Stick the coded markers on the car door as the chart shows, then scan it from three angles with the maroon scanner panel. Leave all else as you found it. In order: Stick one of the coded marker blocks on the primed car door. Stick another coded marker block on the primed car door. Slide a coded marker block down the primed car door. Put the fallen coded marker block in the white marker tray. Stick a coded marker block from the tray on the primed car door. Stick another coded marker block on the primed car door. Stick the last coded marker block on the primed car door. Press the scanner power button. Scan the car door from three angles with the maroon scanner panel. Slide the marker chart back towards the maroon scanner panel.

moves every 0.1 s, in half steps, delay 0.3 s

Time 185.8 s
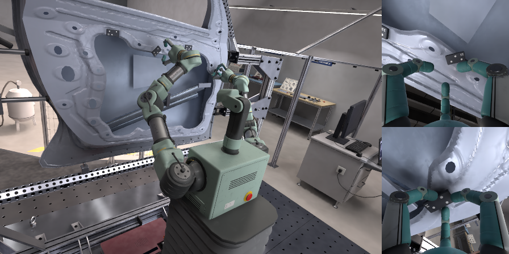C522 R553558652441493580572450548030t500475633i517510631m479512633e606620570 L472531574445500584459587472047t500532633i528484633m472484632e468578489

R499494494498504499500
R499494497497506498500
R498494496498504499500
R499494497502498501500
hold
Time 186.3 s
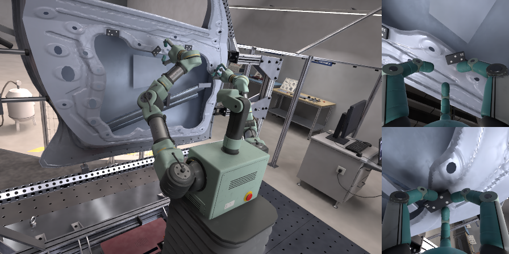C522 R552558652441493580572450549030t500475633i517510631m479512633e606620570 L473531574445500584459587472047t500532633i528484633m472484632e468578489

hold
hold
hold
hold
hold
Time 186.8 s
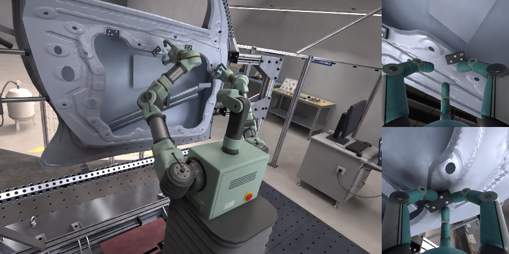C522 R552558652441493580572450549030t500475633i517510631m479512633e606620570 L472531574445500584459587472047t500532633i528484633m472484632e468578489

R496498495499500497500
hold
R498498496502500501500
hold
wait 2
R499496494
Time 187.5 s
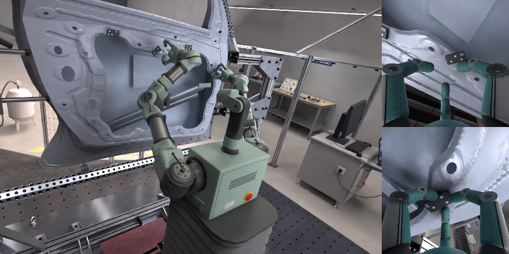C522 R552558653441493580572450549030t500475633i517510631m479512633e605620570 L472531574445500584459587472047t500532633i528484633m472484632e468578489

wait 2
R496496500
R493496503
R491496506
R490496508
R492496505
hold
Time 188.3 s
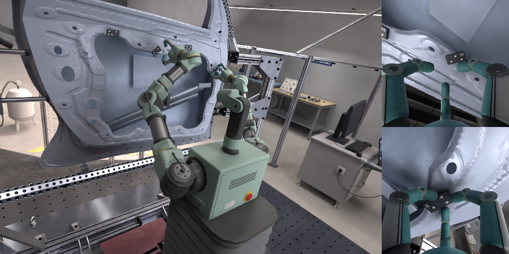C522 R551558653441493580572450549030t500475633i517510631m479512633e605620570 L473530574445500584459587472047t500532633i528484633m472484632e468578489

hold
hold
R499496494i499500500
R501496491m504495497
Rt500504498
Rt500503499i501500500m503496498
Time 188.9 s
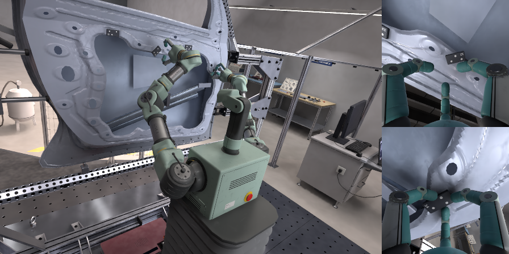C522 R551558654441493580572450548030t500475633i517509631m479512633e603619570 L473530574445500584459587472047t500532633i528484633m472484632e468578489

R501496491
hold
hold
hold
R503496492
Rt500503498i499500499
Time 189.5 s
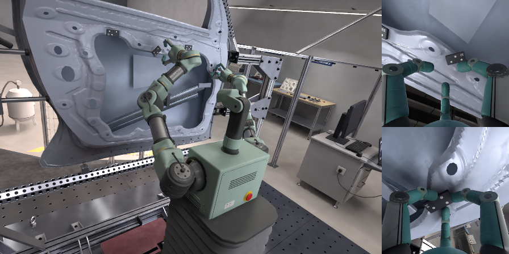C522 R551558654441493580572450548030t500475633i517510631m479513633e604620570 L472531574445500584459587472047t500532633i528484633m472484632e468578489

Rm504495497
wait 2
Rt500502499m502497498
Rt500501500m500501500
Rt500498500i502501500m499501500
R505496489t500497500i503502500m497502500
R512496477t500495500i504502500m496502500
R525498459t500494500i508505502m494503500
R544496433i508504502
R557498416t500498499
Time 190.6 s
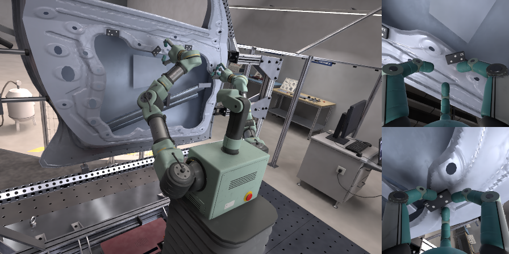C522 R552558653441493580572450548034t500473633i518511630m478514633e605620570 L473530574445500584459587472047t500532633i528484633m472484632e468578489

R549494429
R528496456i501501500m500500499
hold
hold
hold
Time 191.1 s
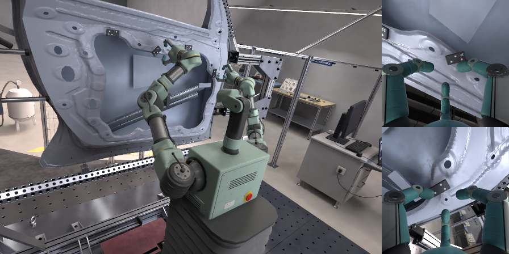C522 R561558641441492581572450548047t500468633i527515632m472516633e616624568 L473530574445500584458587472047t500532633i528484633m472484632e468578489

hold
hold
hold
R507494493
hold
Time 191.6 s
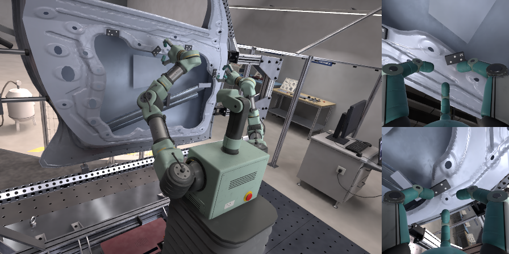C522 R560559641441493580572450548047t500468632i527515632m473516632e617624567 L472531575445500583459587472047t500532633i528484633m472484632e468578489

R503494495
hold
hold
hold
hold
